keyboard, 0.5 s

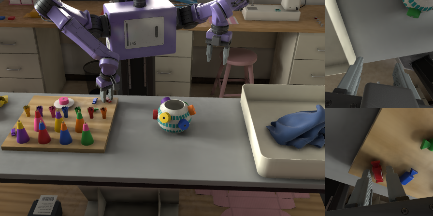R -251 902 1522, -15 97 19, -78 0 -63, 28. L 230 684 1469, 0 100 0, -91 0 42, 58. Base. Camera 940, 0 53 85, 100 0 0

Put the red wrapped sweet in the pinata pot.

R> d2 r13 s2 x16
